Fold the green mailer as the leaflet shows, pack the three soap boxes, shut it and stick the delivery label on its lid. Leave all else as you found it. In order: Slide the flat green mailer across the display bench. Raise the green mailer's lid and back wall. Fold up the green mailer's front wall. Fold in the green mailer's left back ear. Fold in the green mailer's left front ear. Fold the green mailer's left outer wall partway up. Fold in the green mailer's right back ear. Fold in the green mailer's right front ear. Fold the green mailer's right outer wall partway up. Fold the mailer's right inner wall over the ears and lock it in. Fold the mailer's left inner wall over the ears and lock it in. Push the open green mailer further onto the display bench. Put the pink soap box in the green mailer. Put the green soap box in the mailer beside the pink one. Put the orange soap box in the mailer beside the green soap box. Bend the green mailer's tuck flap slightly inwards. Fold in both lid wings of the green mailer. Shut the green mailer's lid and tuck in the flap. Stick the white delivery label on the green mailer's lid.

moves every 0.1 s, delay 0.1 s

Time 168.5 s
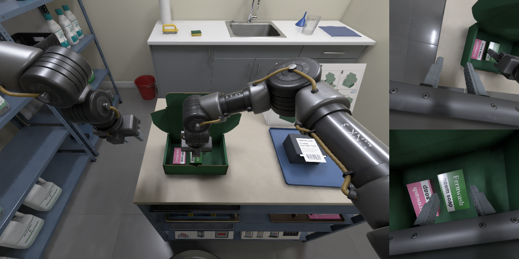C548 R506645350500595531600500499059e559550328 L454607336513593534599486499040e389518308 E500548

R547470494500499500500
R563482492
R573492490499498500500
R579497490499498500500
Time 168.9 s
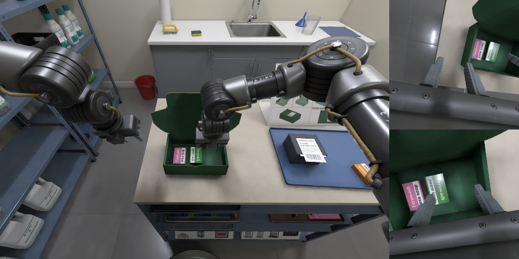C548 R521633348500595532600500500075e576540328 L454607336513593534599486499040e390518308 E500548

R581499490500498500500e580495478
R581499489500498500500
R581498489
R581498489499498500500
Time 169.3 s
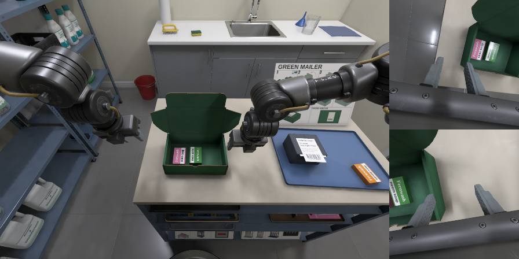C548 R551632344499595532600500503075e606538320 L454607336513593534599486499040e389518308 E500548

R580498489
R580499489500498499500e570504439
R580499490e561506436
R580498490500498499500e554507432
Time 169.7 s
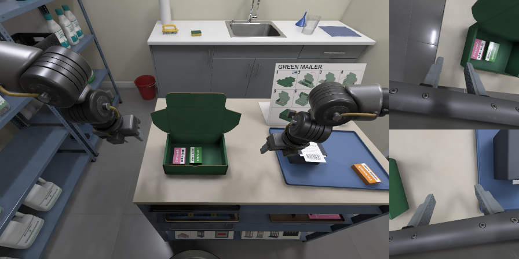C548 R586631339498595531600500506075e642541293 L454607336513593534599486499040e389518308 E500548

R579498489e545508432
R580498489500498500500e537508433
R580498490
R581498490500498500500
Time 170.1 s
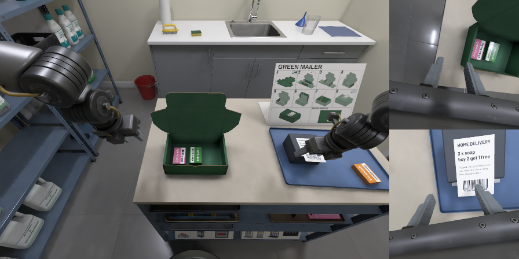C548 R617630336497595531600500508075e657544268 L454607336513593534599486499040e389518308 E500548

R580499490
R580498490500498499500
R579498490500498499500
R577499490
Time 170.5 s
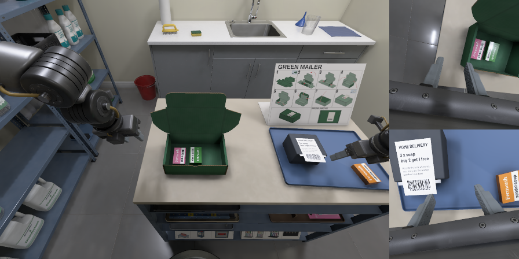C548 R648630332496595531599500510075e662548252 L454607336513593534599486499040e389518308 E500548

R570505491501499499500
R559511492501499499500
R543517495500499499500
R528521497
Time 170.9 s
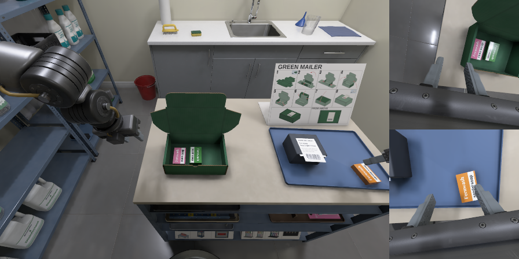C548 R671631329496595531599500512075e662549249 L454607336513593534599486499040e389518308 E500548

R513520499
R504516500
R500509500
hold
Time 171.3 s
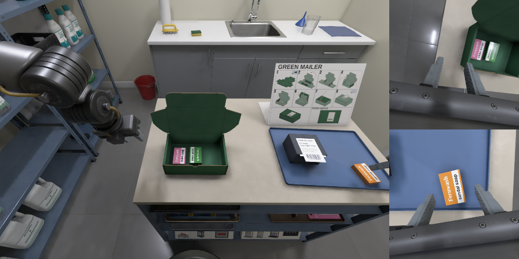C548 R678639328496595531599500512075e662551252 L454607336513593534599486499040e389518308 E500548

hold
hold
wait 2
R498504501
R497510501500500500492
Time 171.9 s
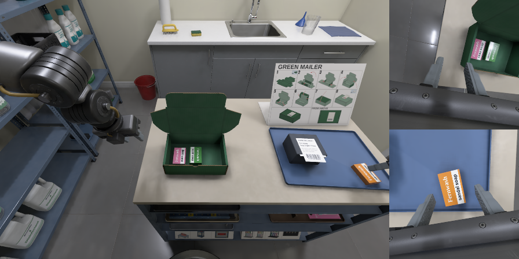C548 R678640328496595531599500512075e662551252 L454607336513593534599486499040e389518308 E500548

R496519501
R496525501
R496527501
R497526500
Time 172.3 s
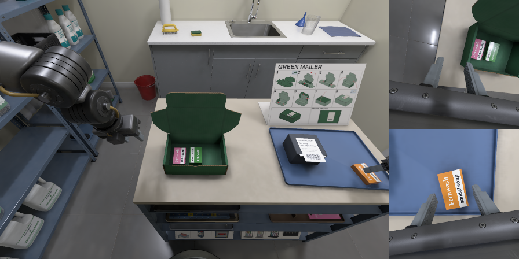C548 R677646328496595531599500512067e661552254 L454607336513593534599486499040e389518308 E500548

R498520500
R499513500
R500505500
hold
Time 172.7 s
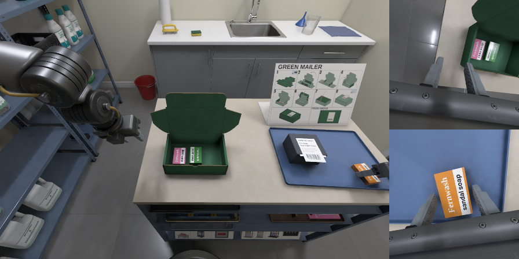C548 R676655328496595531599500512067e660555257 L454607336513593534599486499040e389518308 E500548

R500500500
R500500500500500500480
hold
hold
hold
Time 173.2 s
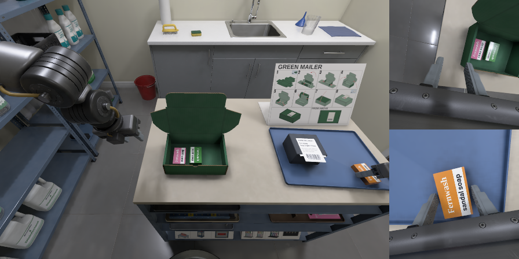C548 R676655328496595531599500512056e660555257 L454607336513593534599486499040e389518308 E500548

hold
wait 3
R500495500
R500489500
R500476500
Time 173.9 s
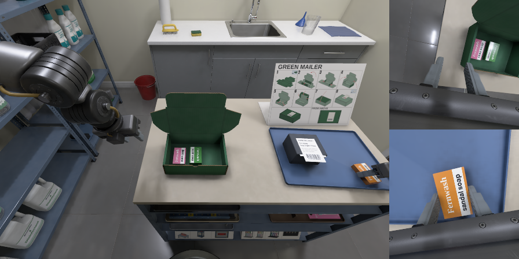C548 R676653328496595531599500512052e661554257 L454607336513593534599486499040e389518308 E500548

R499465499
R494454500
R487450501
R474456503
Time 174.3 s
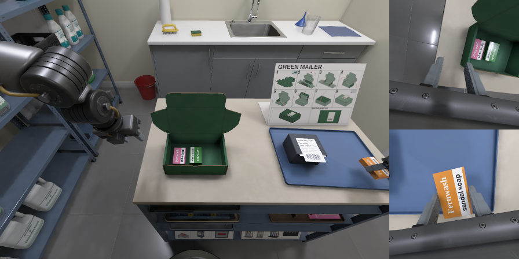C548 R674638329496595531599500512052e662550251 L454607336513593534599486499040e389518308 E500548

R460467505500501500500
R443482508
R432492510500502501500
R426498511e496493522 Le500501500
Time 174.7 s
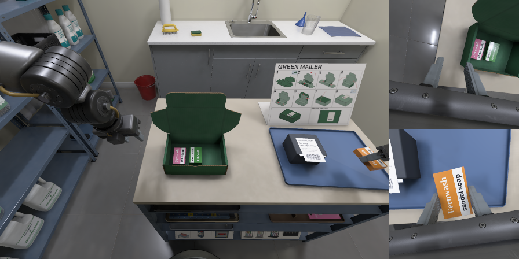C548 R659629331497595531599499511052e662549249 L454607336513593534599486499040e389518308 E500548

R423499511500502501500
R423499511
R423500510499502500500
R423501510e480492554
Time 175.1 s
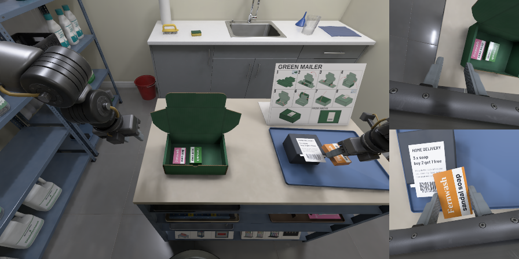C548 R630629335498595531600500508052e660546259 L454607336513593534599486499040e389518308 E500548

R424500511500502501500e474490558
R423500510500502501500e467491562
R423500510e459490564
R423500510500502500500
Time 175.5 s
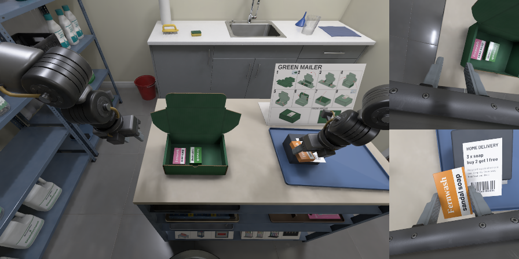C548 R601629339498595531600500506052e651544281 L454608336513593534599487499040e389519308 E500548

R424500510500502500500
R424499510500502500500
R423500510500502501500
R423500511e427495548
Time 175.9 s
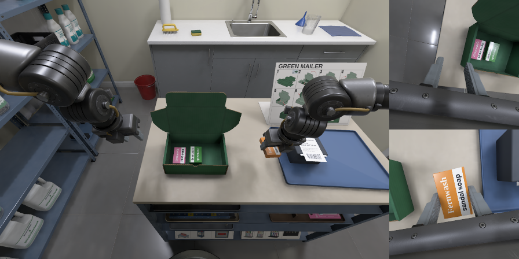C548 R571628343499595531600500503052e630540305 L454606336513593534599486499040e389518307 E500548

R424500510500502500500e424493541
R425500510e418487534
R427502509500502500500e422489525
R436508509
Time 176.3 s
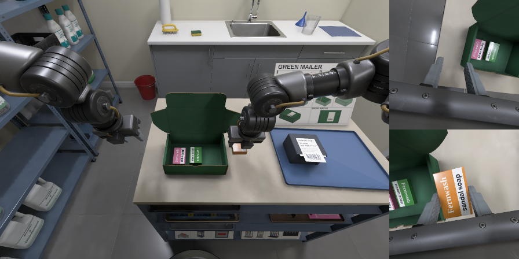C548 R542630347500595531600500501052e600538322 L454607336513593534599486499040e389519308 E500548

R447517507
R464528505501501501500
R479538503
R492543501
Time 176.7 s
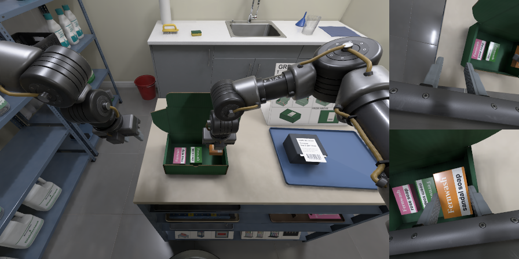C548 R523639350500595531600500499052e576544328 L454607336513593534599486499040e390518308 E500548

R498541500
R501533500500500500500
R501524500
R501515500
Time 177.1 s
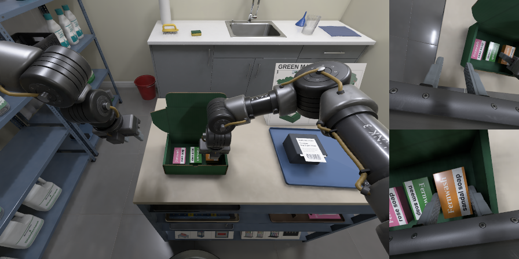C548 R522651350500595531600500499052e574553328 L454607336513593534599486499040e389518308 E500548

R501508500500500500510
R500503500500500500507
R500500500
hold
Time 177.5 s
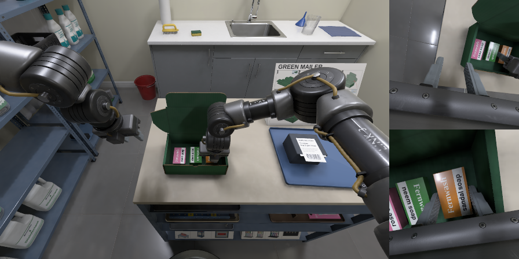C548 R522655350500595531600500499059e574557328 L454607336513593534599486499040e389518308 E500548

hold
hold
R500493500 L500499502500504500492
R500483499 L501498504500508501500
R500468499500499500500 L501497506499514503500
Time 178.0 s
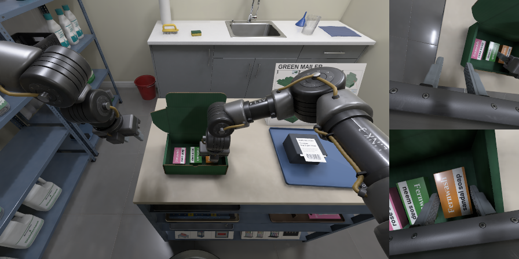C548 R522654350500595531600500499059e574556328 L454607336513593534599486498040e389519307 E500548

R500457499500497499478 L502495508499520504500
R499446499500493498500 L503493512499527505500
R498442497499487496500e499447496 L504493514499531506500
R496441495499479493500e495441493 L504493515499532507500e505495502
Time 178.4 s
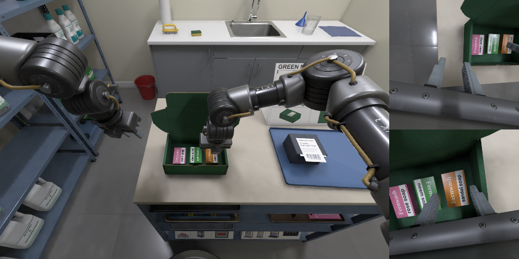C548 R522639349500595531600499503050e576545328 L455605339517594529596491474032e387519307 E500548

R495444493498472490500e494443491 L504492515499533507500e509492503
R494447493498467489500e495451489 L504491515499533507500
R494449495497464489500 L505492515499533506500
R495451500496463490500 L504492516499533506500
